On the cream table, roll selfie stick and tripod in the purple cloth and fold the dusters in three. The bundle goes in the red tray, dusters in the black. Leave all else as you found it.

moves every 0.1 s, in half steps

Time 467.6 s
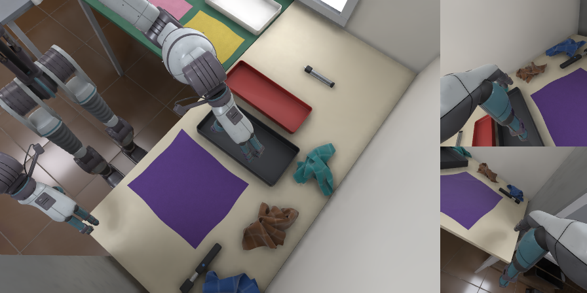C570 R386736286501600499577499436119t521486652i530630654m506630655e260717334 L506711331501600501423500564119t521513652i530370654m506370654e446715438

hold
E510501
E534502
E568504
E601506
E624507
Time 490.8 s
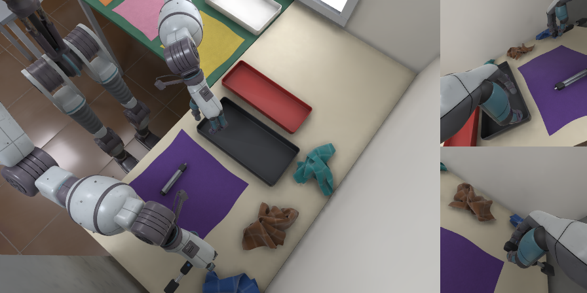C570 R481741256500600500577500436018t522538653i530576654m506577654e357717311 L485737361493599491423500564048t522476653i530408655m506408655e452712494

L553488583496500506500m500499500
L553490583
L550490580497500503500
L542492566497500503500
L532494548497498503500
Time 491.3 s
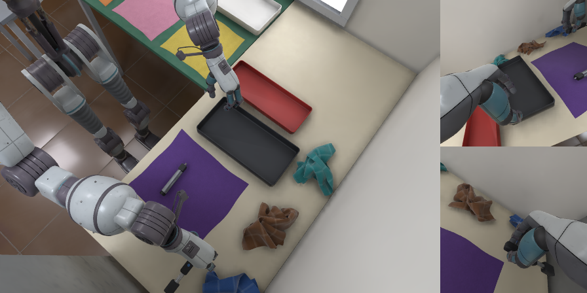C570 R481741256500600500577500436018t522538653i530576654m506577654e357717311 L498734381489599488423500564050t521477653i530407655m506407655e455696516

Rt503523493m500490495 L516496526
L505498509
hold
hold
hold
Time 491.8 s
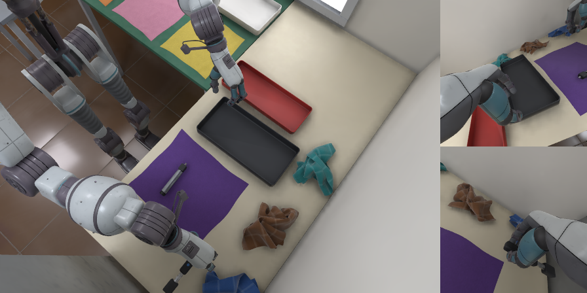C570 R481741256500600500577500436018t523537653i530576654m506576654e357717311 L500733384489598487423500564050t521477653i530407655m506407655e455694519

R500500517
R498502537
R497504563
R495504576
R495506587
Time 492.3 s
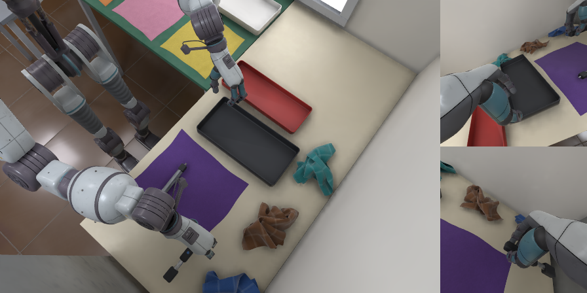C570 R481742264500600500577500436018t523537653i530576654m506576654e355720316 L500733384489599487423500564050t521477653i530407655m506407655e455694519

R495506589
R496506586
R496506586e487514534
R496506586e477506508
R494506585e477504502
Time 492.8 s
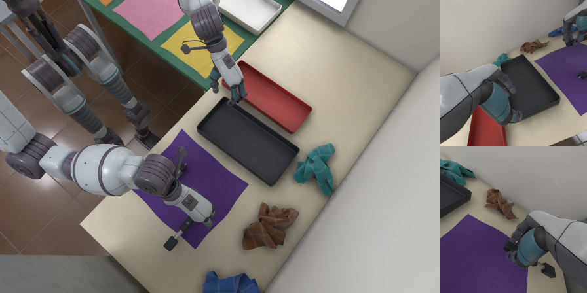C570 R480743289501600500577499436018t523537653i530576654m506576654e351724325 L500733384489599487423500564050t521477653i530407655m506407655e455694519

R494506585e485508518
R495506587501498502500e492512531
R496504586e489504510
R495508587e488502502
R496504584e493506515
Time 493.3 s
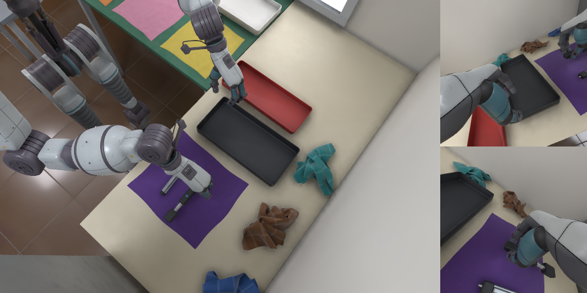C570 R478745310500600500577500436018t523537653i530576654m506576654e347726328 L500733384489599487423500564050t521477653i530407655m506407655e455694519

R495506582e496510531
R495504570e498504513
R497500552e499496485
R499502526e499494479
Re500498489
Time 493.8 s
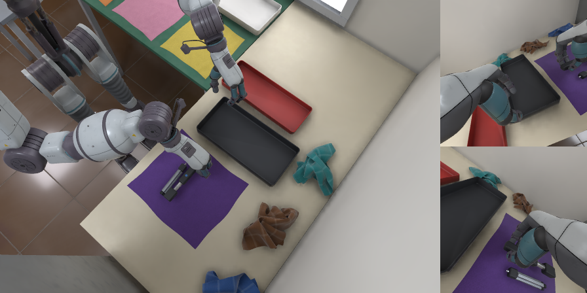C570 R477746326500600500577500436018t523537653i530576654m506576654e346726330 L500733384489599487423500564050t521477653i530407655m506407655e455694519

hold
hold
hold
R498502501
R497506503500498500500
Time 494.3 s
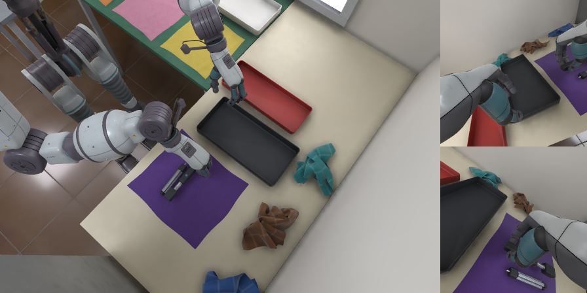C570 R477746326500600500577500436018t523537653i530576654m506576654e346726330 L500733384489599487423500564050t521477653i530407655m506407655e455694519

R493512505500496500500
R492514507498494501500t501523493m500491496
R490516508498494501500
R493514509500494500500
R492514507
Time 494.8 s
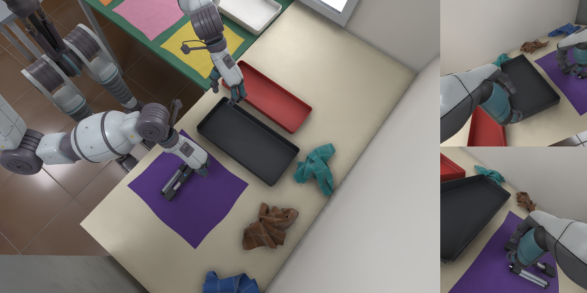C570 R475750327500600500580500440018t522537653i530576654m505576654e343726329 L500733384489599487423500564050t521477653i530407655m506407655e455694519

R494514506500496500500
R495516504500498500500
R499514503
R498514501
R499514503
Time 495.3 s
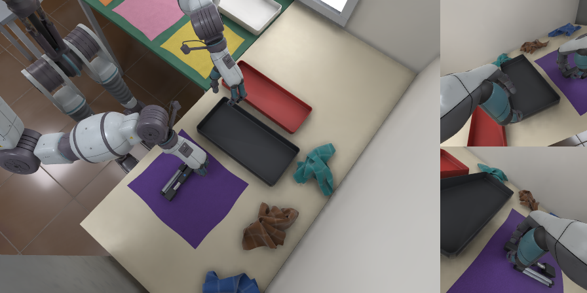C570 R474753328500600500581500441018t522537653i530576654m505576654e341727330 L500733384489599487423500564050t521477653i530407655m506407655e455694519

R496512501
R499508503
hold
R500500500
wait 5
R500500500t500512497i500492498m500495498
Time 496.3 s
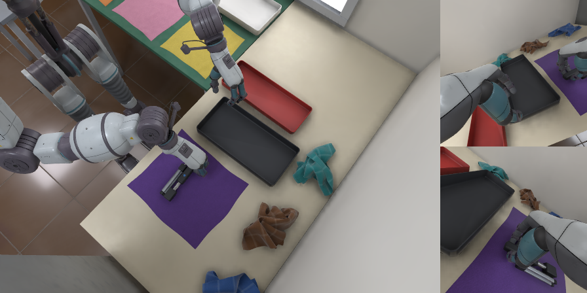C570 R474755328500600500581500441019t522537653i530576654m505576654e340727330 L500733384489599487423500564050t521477653i530407655m506407655e455694519

Rt500501500i500499500m500499500
Rt500499500i500501500m500501500
hold
Rt500500499i500501500m500501500
Ri500501500m500502500
Rt500498500i500503500m500503500
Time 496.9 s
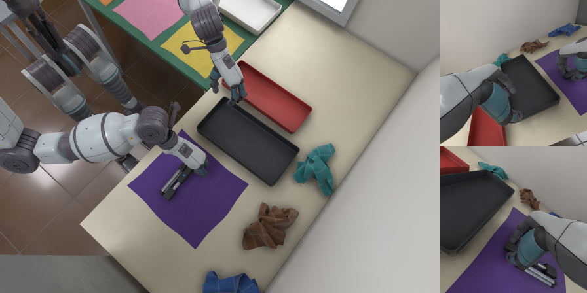C570 R474755328500600500581500441024t522535653i530578655m505579654e340727330 L500733384489599487423500564050t521477653i530407655m506407655e455694519

Rt500498500
hold
Rt499500500i500501500m500501500
Rt500498500i500504500m500504500
Rt499496500i500506500m500506500
hold
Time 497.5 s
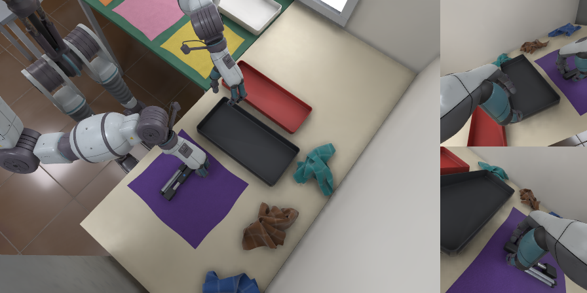C570 R474755328500600500581500441034t522530653i530585654m505585654e340727330 L500733384489599487423500564050t521477653i530407655m506407655e455694519

hold
hold
Rm501501500
Ri499501500
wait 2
R500492500t500499500
R500484500t500498500i500502500m500502500
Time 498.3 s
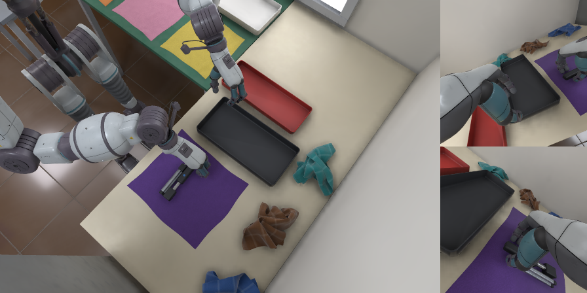C570 R474755328500600500581500441038t521529653i529587654m506587654e340727330 L500733384489599487423500564050t521477653i530407655m506407655e455694519

R500472500
R500466500t500498500i500502500m500502500
R500462500e513496489
R499462498t500498500i500502500m500502500
R485468495502500499500
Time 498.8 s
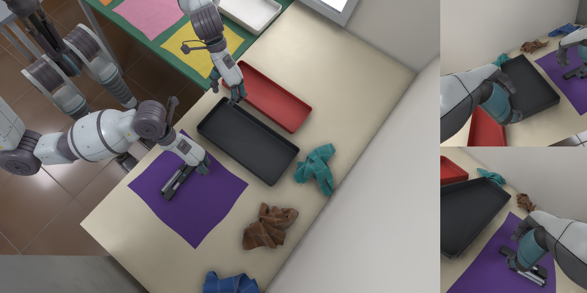C570 R474746328500600500581500441044t521526653i530590655m506590654e342726329 L500733384489599487423500564050t521477653i530407655m506407655e455694519

R469474485
R447484476505502496500
R432490469507504495500t500498500i500501500m500501500
R421498469507504495500
R420496467507502495500e408484480
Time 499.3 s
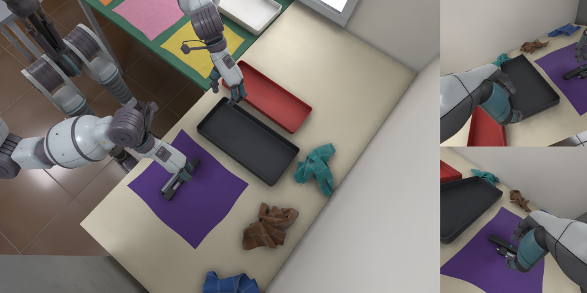C570 R459743322504600505580500439047t521524653i530592655m506592654e328725326 L500733384489598487423500564050t521477653i530407655m506407655e455694519

R422496466507502495500e407478478
R424496465507504495500i500501500m500501500e408476480
R423496468507504495500
R423498468507502495500t500499500
R424494465507502495500
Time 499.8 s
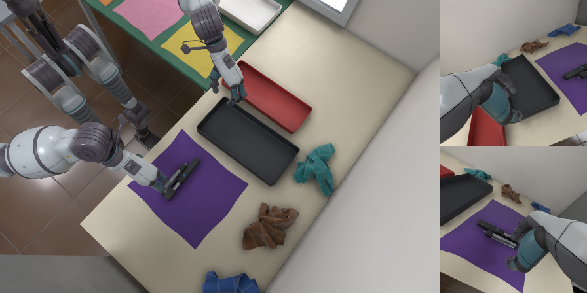C570 R441742315508599510578500438049t521524653i530593655m506593654e304719321 L500733384489598487423500564050t521477653i530407655m506407655e455694519

R425496467505504496500
R438498473505504496500
R455498480
R477498489502500499500
R492500496
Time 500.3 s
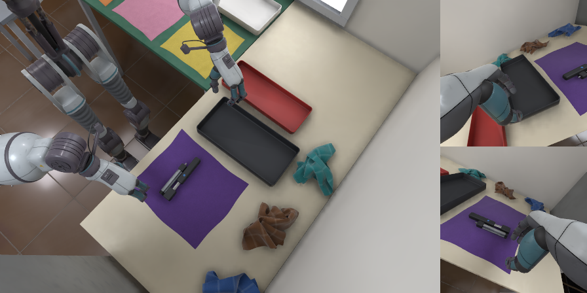C570 R427741309511598513577500436049t521523653i530593655m506593654e287711319 L500733384489599487423500564050t521477653i530407655m506407655e455694519

hold
hold
R500500500
L492502494m500501500
R499502503498500501500 L479504484501500497500
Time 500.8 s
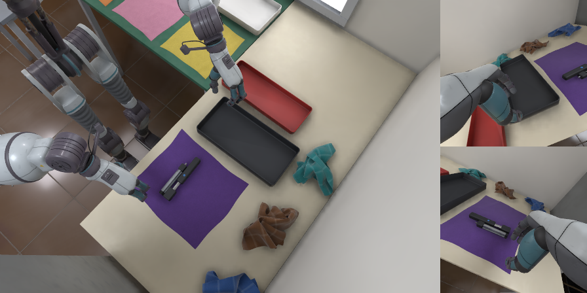C570 R428741309511599513577500436049t521523653i530593655m506593654e287711319 L499733384489599487423500563049t521477653i530407655m506407655e455694519

R499504504495500504500t501500500i500499500 L462508471502500495500t500498500i500502500
R500506506493500505500t501505500i500497500m500499500 L446510455506500492500t500494499i500504499m500502499e484544455
R499506504491500505500t500501500i500499500 L435514447506500492500t500497500i500503500m500503500e480554443
R498508505491500505500t500501500i500499500 L431512444506500494500t500495500i500503500m500503500e475558435
R496510508491500505500t500507499i500495499m500497499 L429518444508500493500t500501500i500500501m500501500e470558432
